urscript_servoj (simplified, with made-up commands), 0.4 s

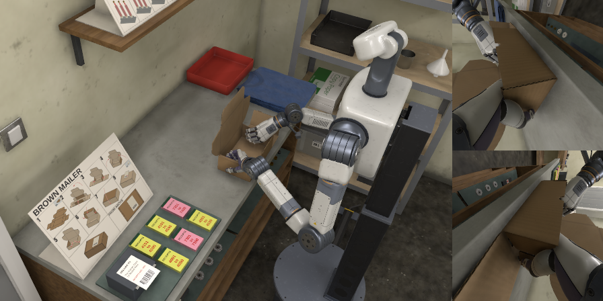R joints -4 19 -22 116 29 -49 -81, 491 -102 26, 77 -10 -63, 6 100 -8, 0, tips 14 41 123, 22 55 124, 4 55 125, -12 53 121, -27 55 109. L joints -7 16 -17 119 26 -53 -80, 484 121 31, 73 16 -66, -15 99 7, 6, tips 16 -37 123, 21 -57 124, 4 -59 124, -12 -58 122, -27 -59 109. Torso joints 792. Base. Camera -47 1266 1346, 31 -65 -69, -88 -48 5
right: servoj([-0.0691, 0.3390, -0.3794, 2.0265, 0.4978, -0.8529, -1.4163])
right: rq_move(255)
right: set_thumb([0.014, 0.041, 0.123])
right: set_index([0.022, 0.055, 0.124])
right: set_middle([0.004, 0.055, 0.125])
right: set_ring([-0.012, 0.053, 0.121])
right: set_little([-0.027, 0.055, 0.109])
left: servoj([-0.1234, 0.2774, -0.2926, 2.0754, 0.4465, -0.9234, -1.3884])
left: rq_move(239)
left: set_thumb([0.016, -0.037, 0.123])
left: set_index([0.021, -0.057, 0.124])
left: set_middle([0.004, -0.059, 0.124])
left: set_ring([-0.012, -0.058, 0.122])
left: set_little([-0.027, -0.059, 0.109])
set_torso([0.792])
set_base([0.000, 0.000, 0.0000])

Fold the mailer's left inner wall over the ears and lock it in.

right: servoj([-0.0671, 0.3396, -0.3827, 2.0174, 0.5016, -0.8439, -1.4225])
right: rq_move(254)
right: set_thumb([0.015, 0.055, 0.117])
right: set_index([0.020, 0.043, 0.119])
right: set_middle([0.004, 0.054, 0.124])
right: set_ring([-0.012, 0.052, 0.120])
left: servoj([-0.1534, 0.2937, -0.3181, 2.0099, 0.4436, -0.7766, -1.4532])
left: rq_move(255)
left: set_thumb([0.016, -0.046, 0.120])
left: set_index([0.021, -0.054, 0.123])
left: set_middle([0.005, -0.058, 0.123])
left: set_ring([-0.012, -0.055, 0.121])
set_torso([0.790])
set_base([0.000, 0.000, 0.0001])
